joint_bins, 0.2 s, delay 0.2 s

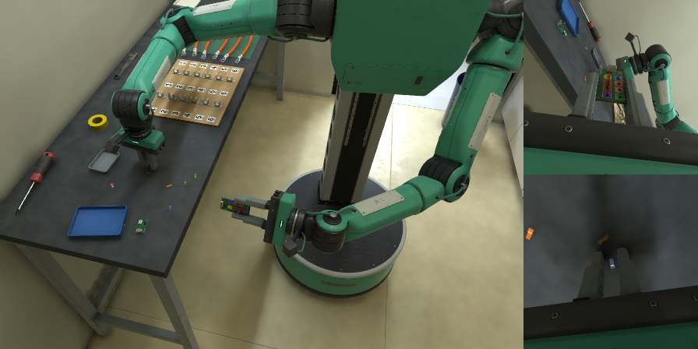R joints -48 58 46 111 -111 91 12, 305 -634 868, 1 1 -100, -25 -97 -1, 16. L joints 38 -11 -54 68 -74 48 -17, 495 -348 962, -21 -98 -1, -49 10 87, 29. Torso joints 660. Camera 1005 -245 1679, -65 -7 -76, -10 99 0

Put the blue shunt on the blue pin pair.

128 128 125 127 127 126 128 37 128 128 128 128 128 128 128 0 128
